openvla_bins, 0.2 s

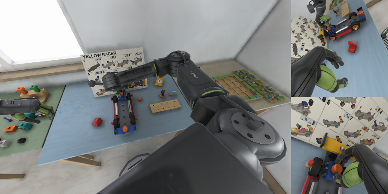R -162 -24 634, -1 62 79, 0 -79 62, 21, tips 14 30 124, 24 65 125, 6 66 125, -10 42 56, -22 42 51. L -468 100 449, -1 62 78, -84 42 -35, 33, tips 16 -23 124, 24 -70 126, 6 -71 125, -10 -41 66, -21 -39 59. Base. Camera 592, 0 -62 -78

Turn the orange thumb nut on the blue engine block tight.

128 128 127 129 139 141 20 127 120 131 129 132 129 128 133 130 128 128 128 128 128 128 128 128 128 128 128 128 86 128 128 128 128 128 128 128 128 128 128 128 128 128 128 128 128 128 128
